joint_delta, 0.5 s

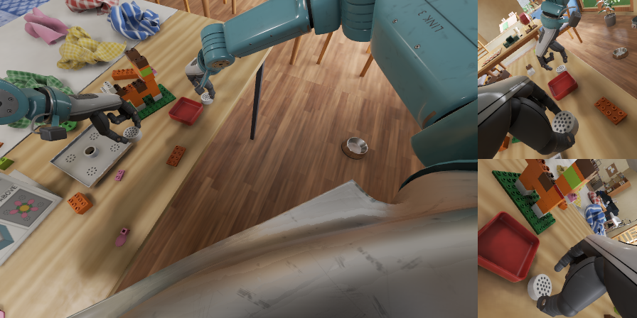R joints 104 24 -120 84 58 -41 53, 631 -121 44, 7 -16 -99, 90 43 0, 31, tips 15 15 124, 15 78 125, 6 44 74. L joints 62 39 -51 104 72 -71 5, 511 109 103, -13 -11 -99, -65 76 0, 20, tips 15 -22 124, 15 -71 125, 7 -45 62. Torso joints 255. Base. Camera 147 -26 489, 42 -19 -89, -41 -91 0

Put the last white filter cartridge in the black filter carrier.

R470494501484469510516501t500500500i500500500m500500499 L500500500500500500500485t501489498i501510498m500500500 B500500500
